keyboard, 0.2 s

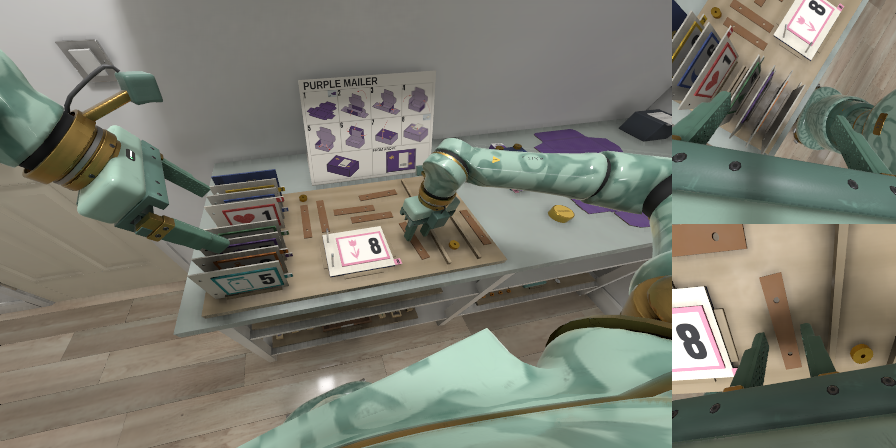R 204 457 337, -1 100 0, 95 1 32, 36. L -183 238 210, 40 88 24, 51 0 -86, 110. Base. Head -21 51. Camera 505, 0 78 63, 100 0 0

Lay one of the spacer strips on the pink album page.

R> d1 f10 w1
